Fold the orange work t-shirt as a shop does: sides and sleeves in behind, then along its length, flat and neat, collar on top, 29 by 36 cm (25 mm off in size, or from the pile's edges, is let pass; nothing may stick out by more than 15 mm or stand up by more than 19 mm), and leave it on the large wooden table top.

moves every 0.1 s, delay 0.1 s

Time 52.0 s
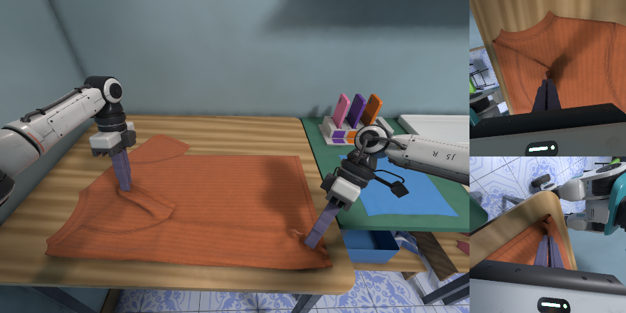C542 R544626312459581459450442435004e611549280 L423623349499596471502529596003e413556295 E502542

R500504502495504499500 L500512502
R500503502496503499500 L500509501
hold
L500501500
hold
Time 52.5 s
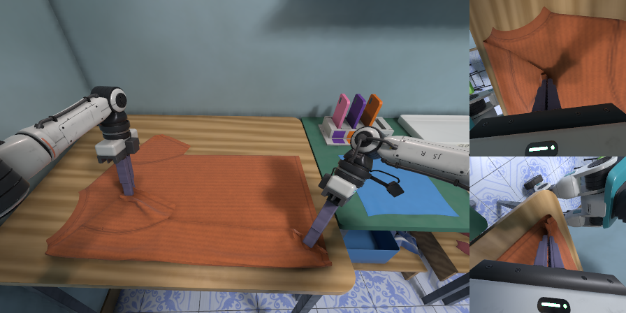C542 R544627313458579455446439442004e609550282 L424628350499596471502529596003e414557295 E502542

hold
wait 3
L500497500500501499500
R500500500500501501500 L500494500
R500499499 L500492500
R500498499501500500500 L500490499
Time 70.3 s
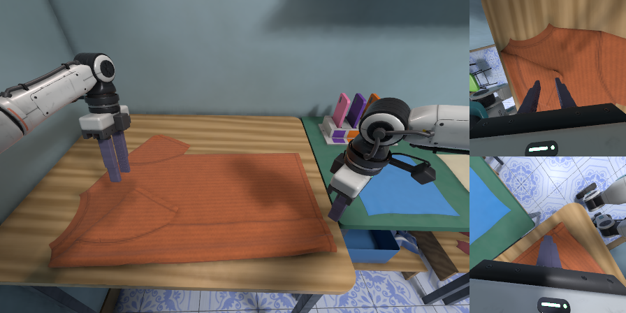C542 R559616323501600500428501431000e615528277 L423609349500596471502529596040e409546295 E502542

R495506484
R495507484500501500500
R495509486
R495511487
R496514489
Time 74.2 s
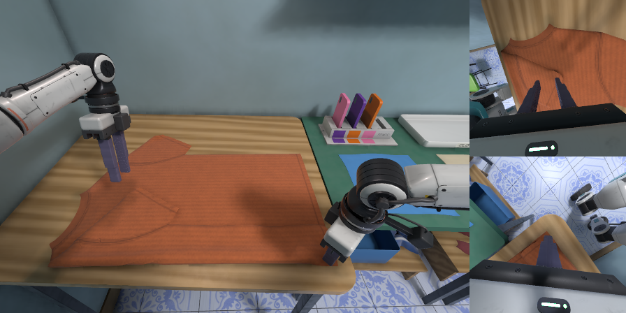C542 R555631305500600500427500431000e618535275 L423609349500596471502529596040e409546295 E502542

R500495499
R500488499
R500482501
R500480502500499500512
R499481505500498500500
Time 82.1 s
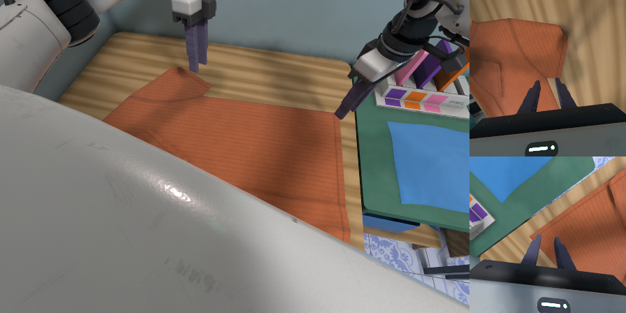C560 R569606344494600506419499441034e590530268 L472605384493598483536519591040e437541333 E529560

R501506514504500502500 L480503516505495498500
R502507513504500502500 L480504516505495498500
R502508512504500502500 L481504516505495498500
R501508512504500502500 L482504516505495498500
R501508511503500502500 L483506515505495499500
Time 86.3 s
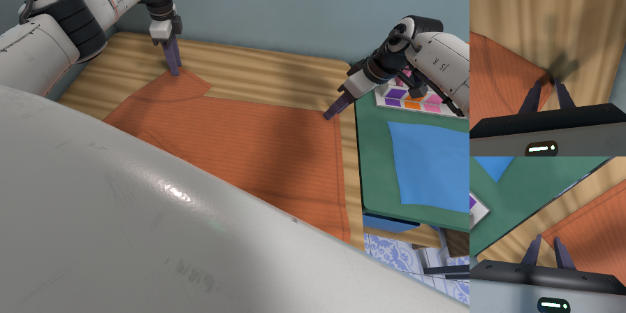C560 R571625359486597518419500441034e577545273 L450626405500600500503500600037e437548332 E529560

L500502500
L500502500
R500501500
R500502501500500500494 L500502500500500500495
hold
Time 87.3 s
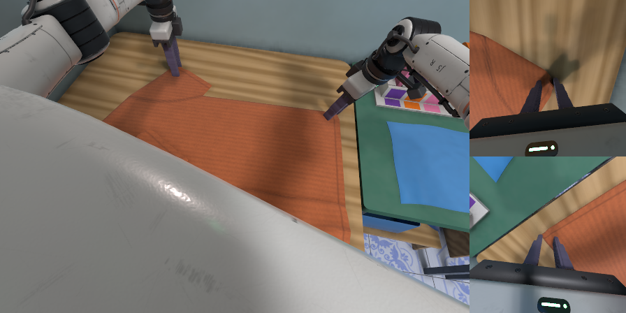C560 R571625359486597518419500441028e576545273 L450626405500600500503500600032e437548332 E529560

R498503499 L500503499
R498502499500500500495 L500503499500500500494
R498503499 L500503498
R498503499500500500495 L500503497501500500495
R497503498 L500503497
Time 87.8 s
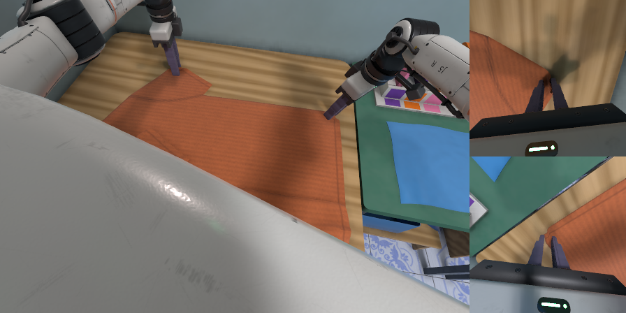C560 R570625358486597518419500441014e578545273 L450626404500600500503500600015e436548332 E529560

R497503498500500500496 L500503497500500500495
R497503498 L500503496
R498503498500500500497 L499504497499500500497
R498504498 L499504497
R498504498499500500495 L499503497
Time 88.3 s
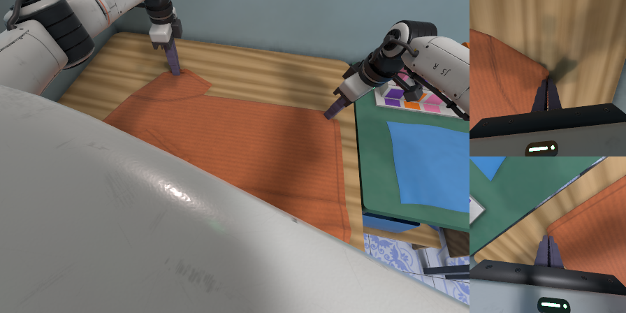C560 R569625358487597519419501441003e581544272 L450626403500600500503500600004e431549331 E529560

R497504498 L499504496500500500495
R497504498
L499504497
hold
hold
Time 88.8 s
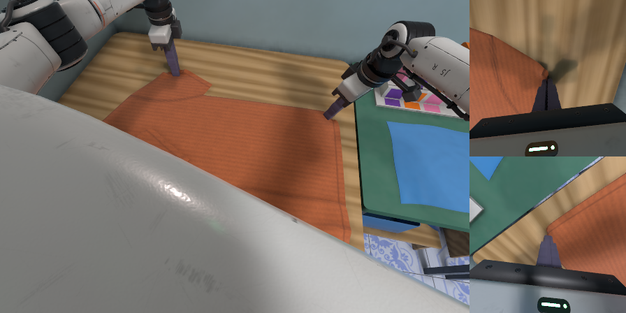C560 R568625357487597519419501441000e581544271 L450626402500600501503499600003e428550330 E529560

hold
R499505499
L500504499
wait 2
R499503499 L500504499501500500500
R499502499 L500503499502501500500
R499500499 L499503499503501499500
R500497500 L499502498505501499500
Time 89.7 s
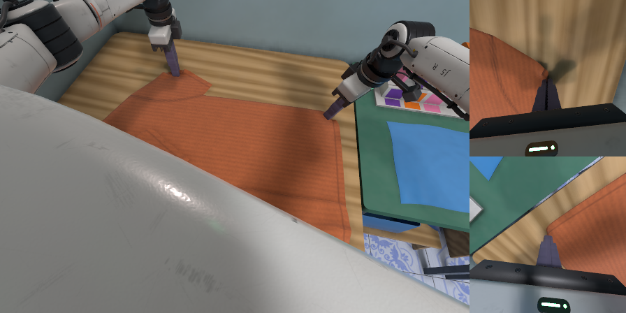C560 R568625357487597519419500441000e582544271 L450626401500600503503497600003e426550329 E529560

R500494500 L499502498506501499500
R499493500500500500512 L499502498507501499500
R500493500 L499501498507502498500
R500492499500500500525 L499500498508502498500
R498492499 L499500499508502498500
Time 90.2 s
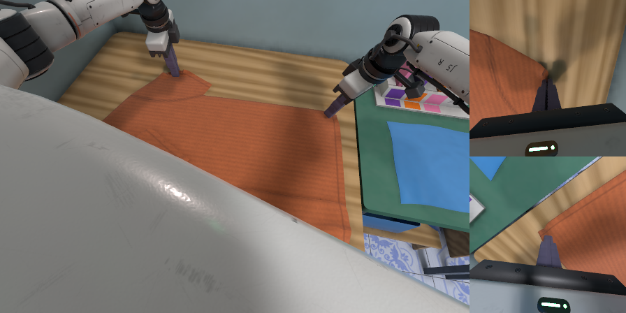C560 R567622356487597518419500441000e583542271 L450625401502599515506485599003e414551325 E529560

R497493498500500501538 L499500498508502498500
R497493497 L499499499508501498500
R497493497500500500510 L499499499507501499500
R497494497 L500499499506501499500
R497496497 L501499499506501499500
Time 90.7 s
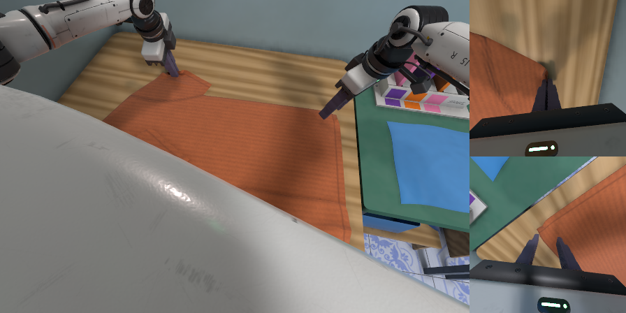C560 R566618355486597518419500441048e587539269 L450625400505595530508470595003e402550318 E529560

R498497498 L500498499505501499500
R499497498 L500499499503501499500
hold
R499500500
hold
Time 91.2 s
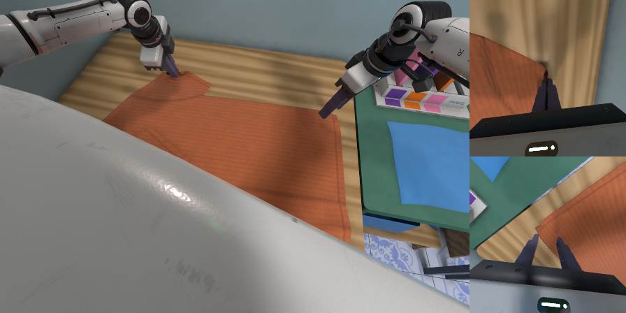C560 R565616354486597518419500441048e588538269 L450624399507593536509464593003e400550316 E529560

hold
R501500500
R502500499 L502499501 B500500502
R502500498500501500500 L503500501501501500500 B500500504
R503500498 L504500501 B500500507
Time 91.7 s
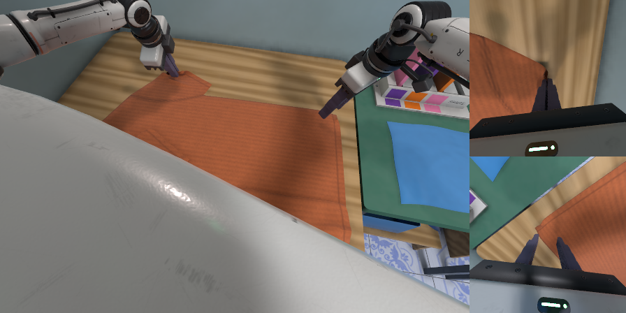C560 R565616354486597518419500441048e588538269 L450624400507593536509464593003e400550316 E529560

R505500498500501500500 L506500501500501500500 B500500510
R507500497500501500500 L509500502 B500500513
R509500495500502500500 L512500503500502500500 B500500515
R510500494500502500500 L514500503500503500500 B500500517
R512500493500503500500 L518500503500503500500 B500500519
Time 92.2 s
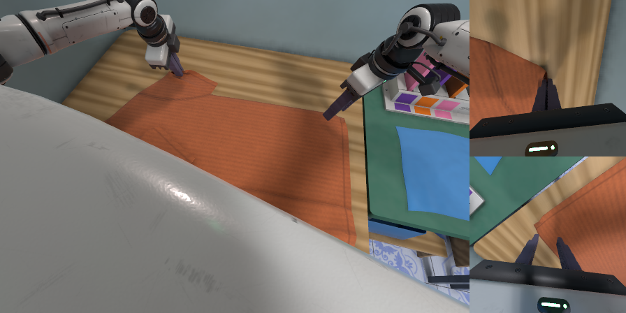C560 R569616352487597519418500443048e592537267 L455624401508593536512464592003e403551318 E529560

R515500491500503500500 L520500504500503500500 B500500521
R516500490500503500500 L523500504500503500500 B500500522
R517500489500504500500 L524500504501504500500 B500500522
R518500488500504500500 L526500503501504500500 B500500522
R519500487500504500500 L527500503500504500500e518500508 B500500522
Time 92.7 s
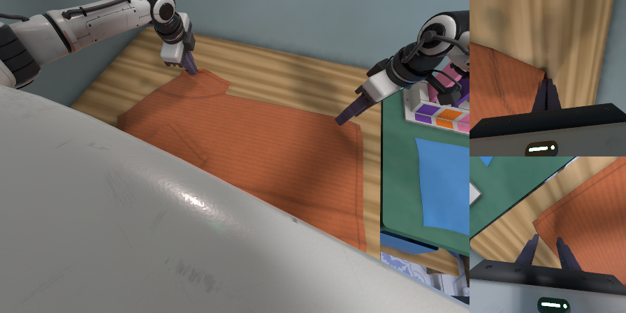C560 R577616347488597520415500448048e599537262 L466624403510593535517464592003e410553322 E529560

R519501486500504500500 L527500503500504500500 B500500522
R518501486499504500500 L527500503501504500500 B500500521
R517500487499504500500 L527500502501504500500 B500500519
R516499487500504500500 L526500501500504500500 B500500517
R516500487500504500500 L524500501500504500500 B500500515
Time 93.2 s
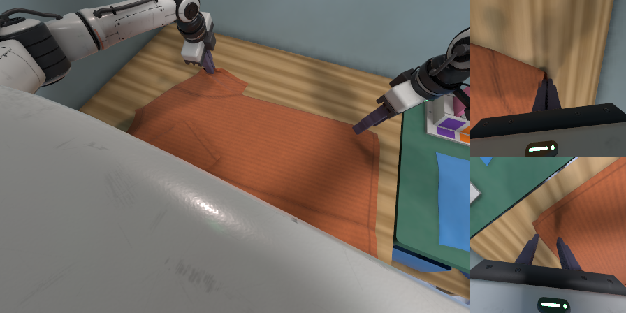C560 R587617340490597520411500455048e608536254 L481624404513593534524463590003e421554326 E529560

R514500489500503501500 L522500501500504500500 B500500513
R512500490500503501500 L519500500500503500500 B500500510
R510500491500503500500 L516500500501502500500 B500500507
R508500493 L513500500501502500500 B500500504
R506500494500501500500 L510500500
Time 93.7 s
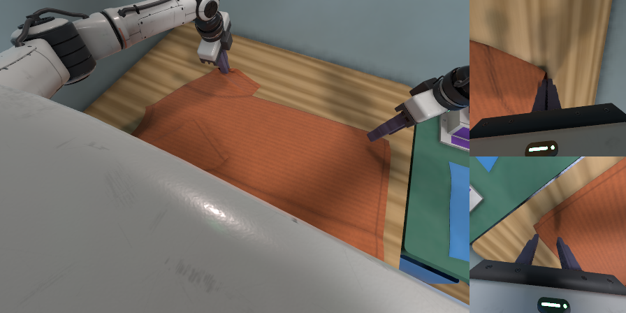C560 R594616334491597521408500461048e614535248 L492624405515593533530464588003e429555328 E529560

R504501495499501500500 L508500500500501500500
R504500497 L506500500
R502500498500501500500 L504500500
R501500499
hold
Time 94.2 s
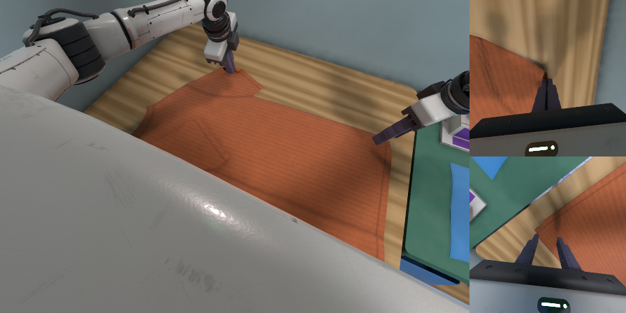C560 R597617332491597521407500463048e615535245 L496624405515593533531463588003e433556329 E529560

hold
R500500501499500500506 L500500500
R501500501498501499500
R501501501497501499500
R502501501496501499500
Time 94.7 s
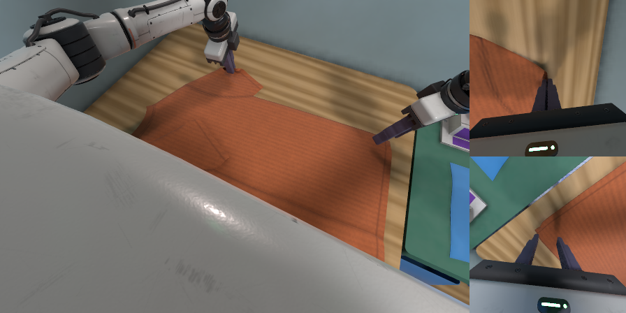C560 R597617332492598520407500463048e614534246 L496624405515593533531463588003e433556329 E529560

R502502502495502498500
R502503502494502497500
R502504501494502498500
R502505501494502498500
R502505500493502497500
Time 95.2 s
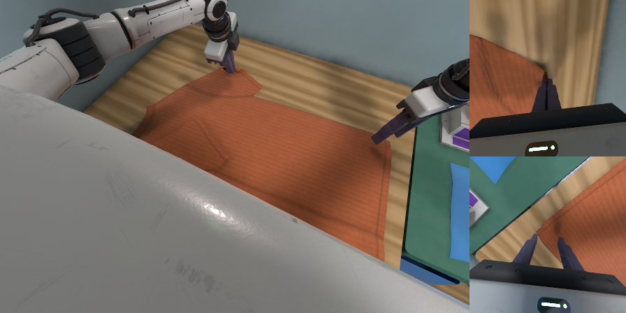C560 R598618333496599510406499466054e609535253 L496624405515593533531463588003e433556329 E529560

R501505500494502497500
R500506500495502498500
R500507499496501499500
R501508499
R501509500
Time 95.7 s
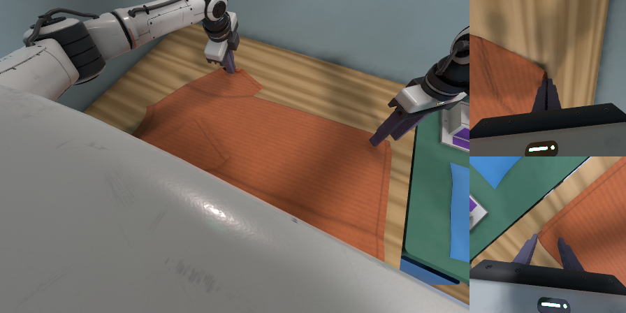C560 R598621333499600500405499469054e601537260 L496624405515593533531463588003e433556329 E529560

R501509500
R500507500
hold
R500501500
hold
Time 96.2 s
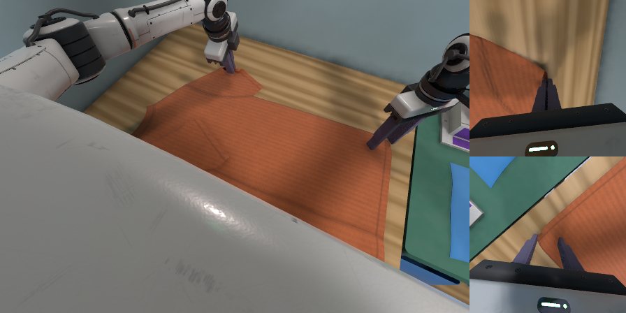C560 R599625333500600500405500469054e601539260 L496624405516593533531463588003e433556329 E529560

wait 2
R500501500
hold
R499501500
R499501500
R500502500
hold
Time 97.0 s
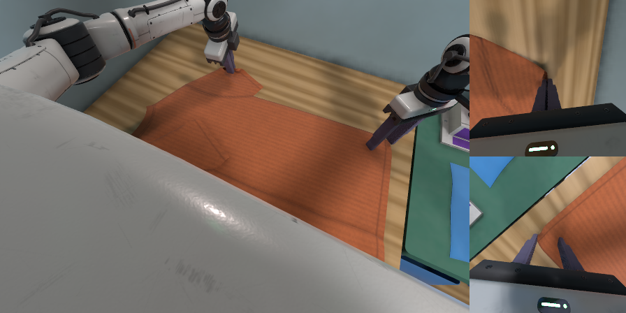C560 R598625333500600500405500469054e601539260 L496624405516593533531463588003e433556329 E529560

R500501500
R500502500500500500494
R499502500
R499502500500500500490
R498502499
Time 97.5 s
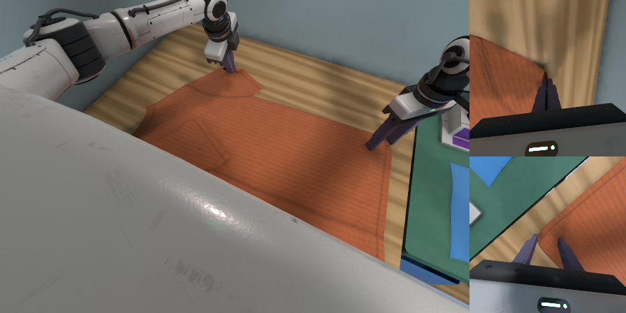C560 R599626333500600500405500469054e601540260 L496624405516593533531463588003e433556329 E529560

R497502499500500500490
R497503499
R497503499500500500495
R496503499
R497503499500500500495
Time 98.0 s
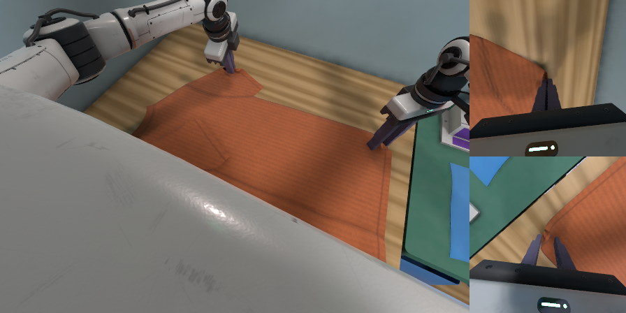C560 R597626333500600500405500469034e601539260 L496624405516593533531463588003e433556329 E529560

R497503498
R497503498500500500495
R497503498
R497503499500500500495
R497504499
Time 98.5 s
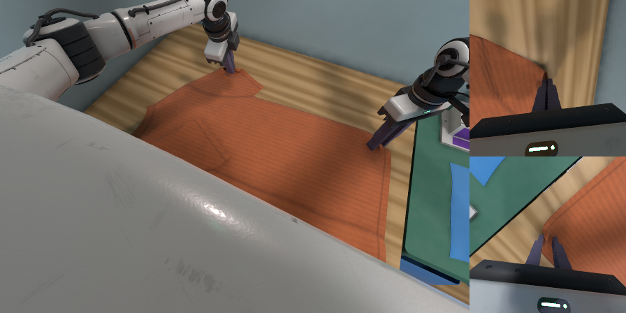C560 R596626332500600500405500469024e602539260 L496624405516593533531463588003e433556329 E529560

R497504499499500500495
R496504498
R497504498500500500496
R497504498
R497504498500500500497
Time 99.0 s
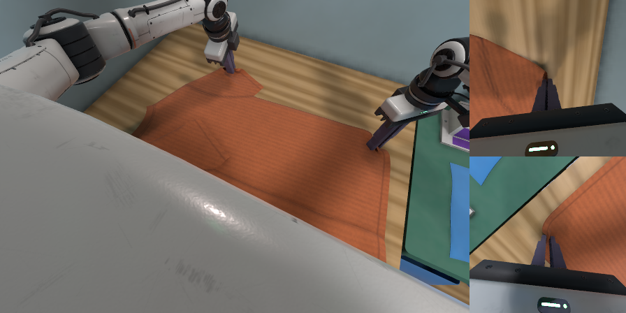C560 R594626332500600500405500469010e602539260 L496624405516593533531463588003e433556329 E529560

R496504498
R496504498
R496504498
hold
R498504499
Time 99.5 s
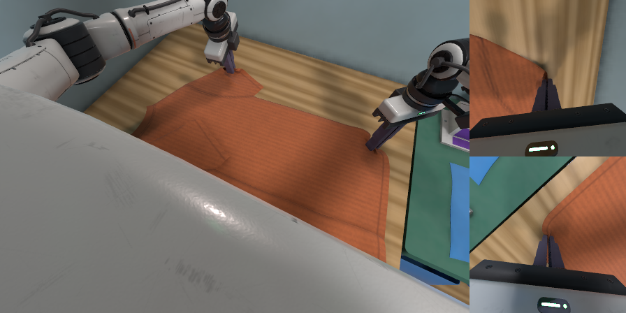C560 R593626331501600500405501469005e602539259 L496624405516593533531463588003e433556329 E529560

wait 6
R498503499500499501500 L500498500
R498502499500498502500 L500495499500501500500
R499500499501497502500 L499493498
R499499499501496501500 L499492498
R500497499502495501500 L499490497499500500500
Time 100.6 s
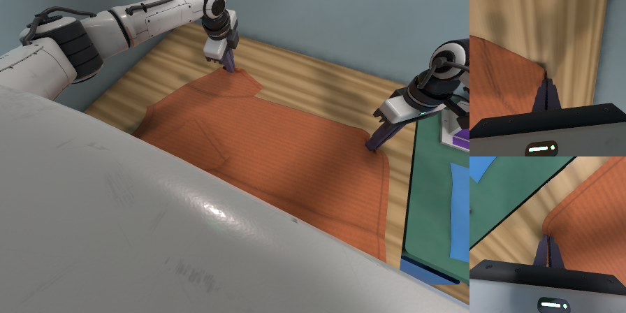C560 R592626331499600501406499467005e603538258 L496622404516593533532463587003e432555329 E529560

R500495499502495502500 L499488496499501500500
R500494499502494502500 L498487495499501501500
R500494499502494502500 L497487495
R500495499503494503500 L497486493498501501500
R499494498503493503500 L497484492498501501500
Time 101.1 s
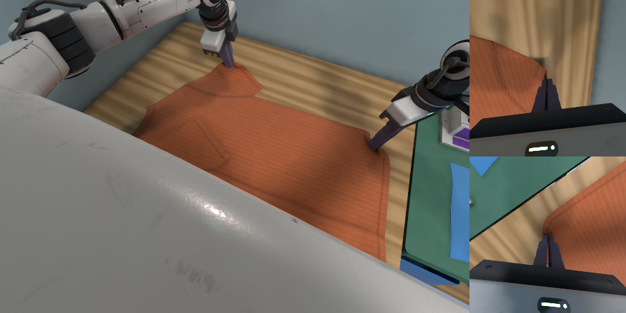C560 R592623330496600504410498457005e606537255 L495616402515594532533465588003e429553329 E529560

R499494497503492503500 L496482490498501502500
R499494497503492503500 L495482489498501502500
R499494496503492503500 L494481487498501502500
R498493495503491503500 L493480485497501502500
R498493494503491503500 L493481484497501501500
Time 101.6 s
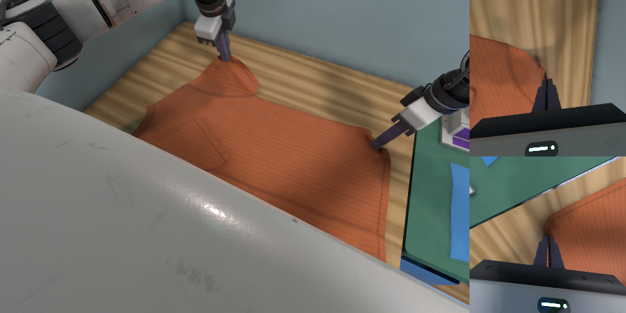C560 R592620328488599510418496443005e612537249 L492605395513595528536469588003e425548329 E529560

R498494494503491503500 L493481483497501501500
R498495495503491503500 L492481483497501502500e492489500
R498495495503491503500 L492482483497501502500
R498495494503491503500 L492483483
R497496494503492503500 L492482482498500501500
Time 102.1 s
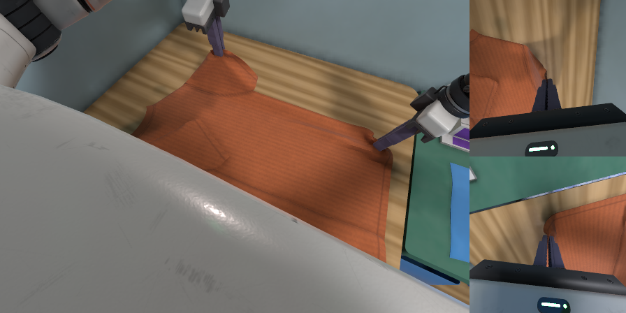C560 R591617326482597513428496430005e616537245 L489595387511597523538474589003e420544329 E529560

R498496495503492503500 L493483482497500501500
R498496495503492503500 L493484483497500501500
R498496494503492503500 L493486483498500501500
R498497495503492503500 L493488484498500501500
R498498495503493502500 L493490485
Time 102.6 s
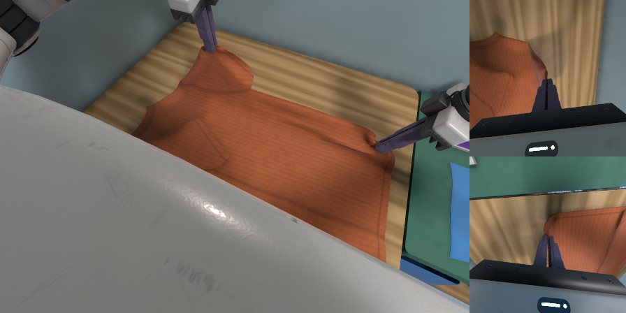C560 R589614323474595515440497420005e619537239 L485586377510597520538478590003e415541327 E529560

R498498495502494502500 L494492486
R498498496502494502500 L494494487
R499499496502495502500 L495496489
R499499497501495502500 L496497491
R499499497501496502500 L496498491
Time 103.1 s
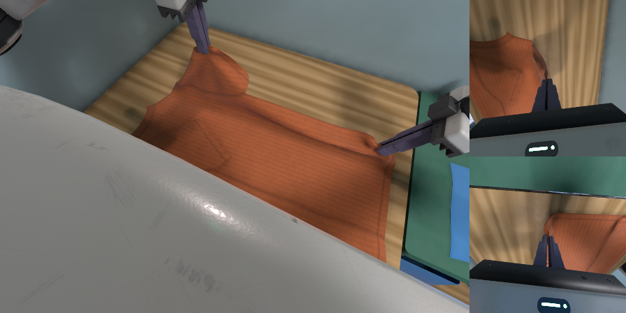C560 R589613320468593516451498413005e621539236 L481582369509598519538479590003e410540325 E529560

R499500498501497501500 L496499493
R499500498501497501500 L497499494
hold
hold
hold
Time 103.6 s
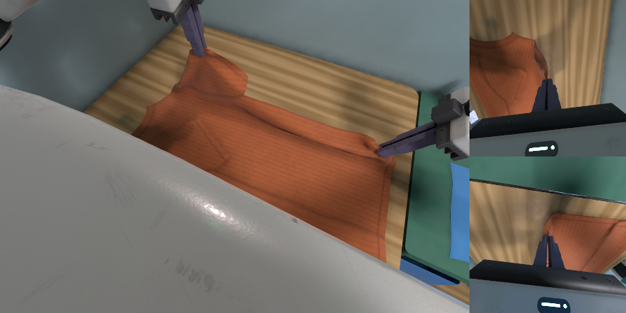C560 R588613319465592516456499410005e621539235 L480581366509598519538479590003e409540324 E529560

hold
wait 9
R501499499502499498500 L499500497
R501497498503498497500 L498501495
R501497497504498498500 L497502493
R500499497504498498500 L496504491
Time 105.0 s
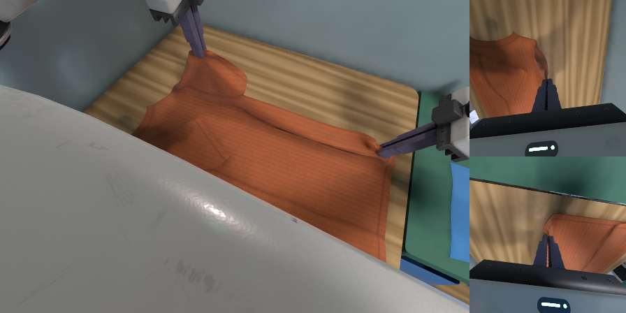C560 R588612319467593517457502410005e622539233 L479581365509598519538479590003e408540324 E529560

R499500496504497498500 L496506490
R498500495504496498500 L496507489499500501500
R499501495505496497500 L495508488
R499501496505495497500 L494509488e490498494
R499500496506495497500 L494510487
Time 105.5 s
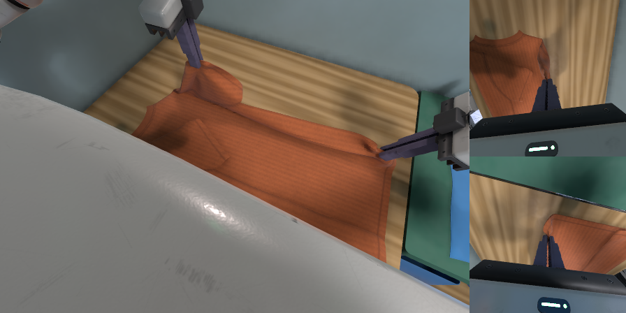C560 R588612316470592524463511408005e624539228 L477585359508598518538480590003e404541321 E529560

R498501495506494496500 L494511486
R499502495506494496500 L494513485500500499500
R499503495507494496500 L493515485
R498503495508494496495 L493516485
R498503495508494496500 L494517485501501500500
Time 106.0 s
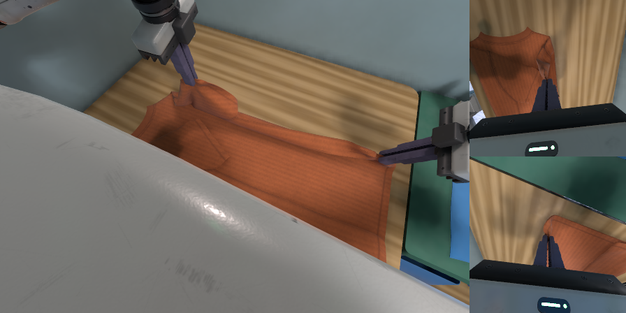C560 R587613314474591532475525407005e626539222 L474592352509598519538479590003e397541317 E529560

R499503496507494496500 L493518485
R499504496507493496500 L493518484
R498505496508493495500e502500489 L493518485501500499500
R499505496508493495500 L493518485
R499504496508494496500 L493518486
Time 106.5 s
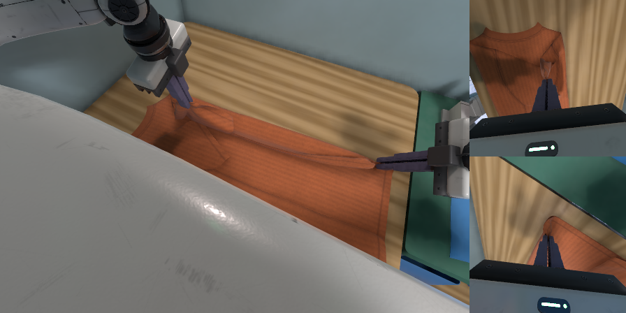C560 R586616311477587543490542410004e628540213 L470602342510597521538477589003e390541309 E529560

R498505496508494496500 L494518487500500500500
R498505496508493496500 L495517487501500500500
R499505496507494496500 L495516488501500499500
R499504497507494496500 L495515490
R499504498506494496500 L496514490
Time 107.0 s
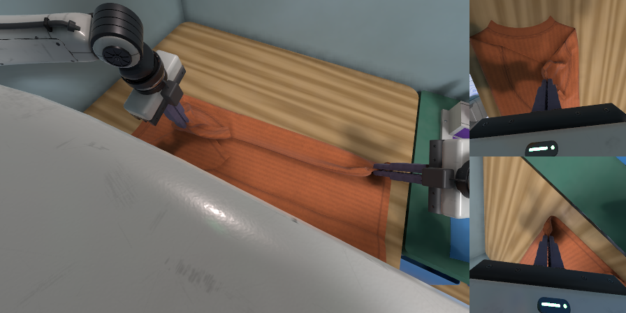C560 R585618309477582553504555417004e629542207 L467612336511597522538475589003e386540305 E529560

R499504498506495496500 L496512491501500500500
R499503498506496497500 L496511493
R499503497505496497500 L497509493501500499500
R499503498505496497500 L498508494
R499503499504496498500 L498507495
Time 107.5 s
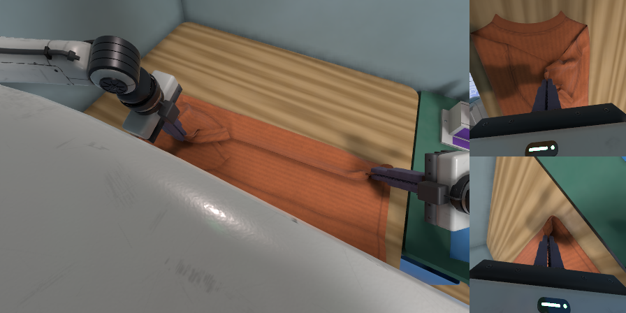C560 R585620308477578559514562423004e629543203 L465618331511597524538474589003e384540303 E529560

R500502499504496498500 L498507496
R500502499503497498500 L499505497501500500500
R499502499502498499500 L499504498
hold
R501500500501500499500
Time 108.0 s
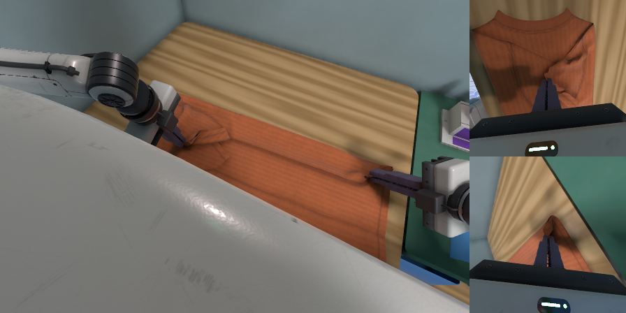C560 R584621308476574562521567428004e629544201 L464621329512596525538473589003e384540302 E529560

L500500500
hold
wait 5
L501500500
R501500499 L502500501500501500500 B499500501
R502500500 L503500502 B499500504
